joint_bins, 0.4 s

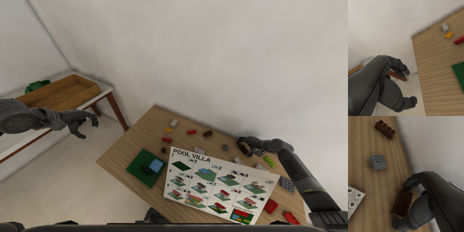R joints 5 44 -4 73 69 -49 -40, 432 -461 20, 0 0 -100, 94 35 0, 79, tips 15 0 124, 24 94 126, 6 94 125, -10 40 66, -22 39 60. L joints 47 96 -51 125 79 -48 21, 371 372 313, 0 -1 -100, -97 26 -1, 50, tips 15 -14 124, 24 -79 125, 7 -80 125, -10 -40 66, -22 -39 60. Torso joints 374. Base. Head 0 47. Camera 71 0 725, 68 0 -73, 0 -100 0

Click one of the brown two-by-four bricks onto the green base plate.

129 127 127 126 128 129 127 195 128 133 128 128 125 128 128 124 128 128 128 128 128 128 128 128 128 128 128 128 128 128 133 128 128 128 128 128 128 128 128 128 128 128 128 128 128 128 128 128 128 128 128 128
